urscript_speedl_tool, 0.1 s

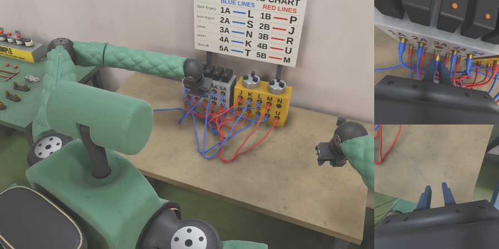R 427 898 855, -1 91 42, 100 0 3, 27. L 33 955 1339, 20 87 45, 91 0 -40, 12. Base. Camera 1076, -2 65 76, 100 3 0

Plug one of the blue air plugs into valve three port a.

speedl(in_tool([0.000, 0.000, 0.000, 0.00, 0.00, 0.00]), a=5) # right
rq_move(192) # right
speedl(in_tool([0.018, -0.009, 0.010, -0.03, 0.00, 0.09]), a=5) # left
rq_move(254) # left
set_base([0.000, 0.000, 0.00])
